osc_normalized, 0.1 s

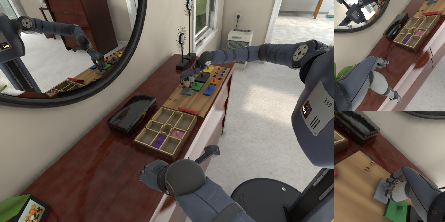R 545 -463 828, 0 0 -100, 96 -27 0, 7, tips 15 34 124, 24 55 125, 7 56 125, -10 40 59, -21 40 54. L 539 226 951, 0 0 -100, -77 64 0, 96, tips 15 12 123, 21 -106 124, 4 -106 125, -13 -107 122, -28 -104 102. Base. Camera 443 475 1461, 19 -73 -65, -98 -18 -9

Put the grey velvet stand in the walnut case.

[0.002, 0.003, 0.044, 0.000, 0.000, 0.000, 1.00, 0.000, 0.000, 0.000, 0.000, 0.000, 0.000, 0.000, 0.000, 0.000, 0.000, 0.000, 0.000, 0.000, 0.000, 0.000, 0.000, 0.000, 0.000, 0.000, 0.000, 0.000, -1.00, 0.000, 0.000, 0.000, 0.000, 0.000, 0.000, 0.000, 0.000, 0.000, 0.000, 0.000, 0.000, 0.000, 0.000, 0.000, 0.000, 0.000, 0.000]
